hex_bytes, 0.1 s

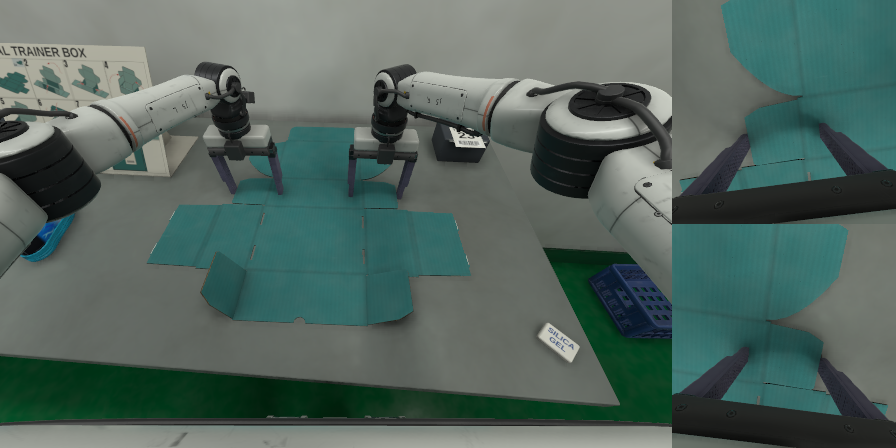R 100 469 475, -2 100 0, 100 2 -4, 111. L -204 469 488, 2 100 0, 100 -2 -4, 111. Base. Head 0 52. Camera 484, 0 78 62, 100 0 0

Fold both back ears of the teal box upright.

8037FD7D38008008002368018027D2800800800241800800800800800
